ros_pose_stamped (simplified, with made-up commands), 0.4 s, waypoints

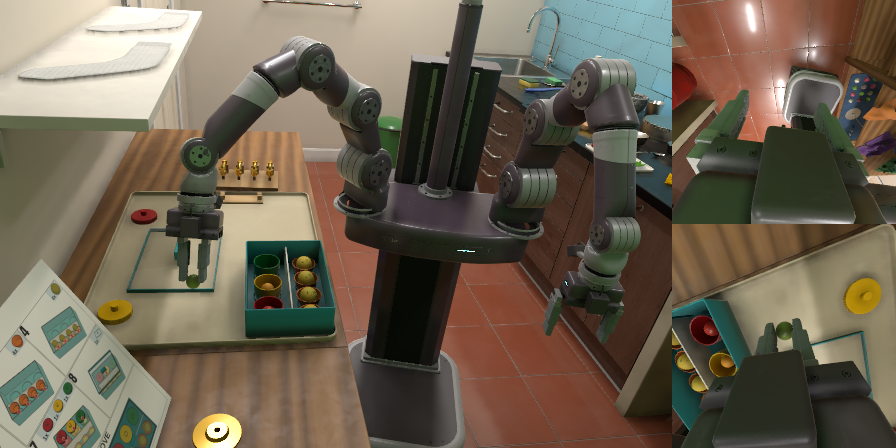R 429 -475 92, 37 3 -93, 11 -99 1, 25. L 351 271 26, 0 0 -100, 0 -100 0, 94. Base. Camera 1191 -152 681, -86 -7 -50, -13 99 8
right_pose: {position: {x: 0.4293, y: -0.4748, z: 0.0922}, orientation: {x: -0.980, y: -0.057, z: -0.188, w: 0.005}}
right_gripper: {position: 0.0245}
left_pose: {position: {x: 0.3513, y: 0.2712, z: 0.0262}, orientation: {x: -1.000, y: 0.000, z: 0.001, w: 0.000}}
left_gripper: {position: 0.0940}
base: {forward: 0.0000, left: 0.0000, turn_left: 0.000}

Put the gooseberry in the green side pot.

right_pose: {position: {x: 0.2957, y: -0.3762, z: 0.1138}, orientation: {x: -0.975, y: -0.129, z: -0.182, w: 0.020}}
right_gripper: {position: 0.0230}
left_pose: {position: {x: 0.3510, y: 0.2716, z: 0.0262}, orientation: {x: -1.000, y: 0.000, z: 0.001, w: 0.000}}
base: {forward: 0.0002, left: -0.0002, turn_left: 0.000}
